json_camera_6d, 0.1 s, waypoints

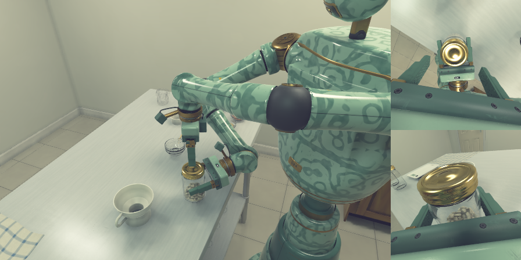R -21 173 899, -93 35 -14, -31 -50 81, 76. L -9 65 840, 4 84 54, 1 -55 84, 97. Camera 729, -4 -84 -54
{"right": {"position": [-0.021, 0.173, 0.899], "rotation": [-0.216, -0.790, -0.574, -0.311, -0.502, 0.807], "gripper": 0.076}, "left": {"position": [-0.009, 0.065, 0.840], "rotation": [-0.999, 0.029, 0.033, 0.012, -0.546, 0.838], "gripper": 0.097}}

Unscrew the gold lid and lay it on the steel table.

{"right": {"position": [-0.021, 0.172, 0.898], "rotation": [-0.216, -0.790, -0.574, -0.310, -0.502, 0.807], "gripper": 0.066}, "left": {"position": [-0.005, 0.098, 0.859], "rotation": [-0.978, -0.083, 0.192, 0.206, -0.540, 0.816], "gripper": 0.097}}
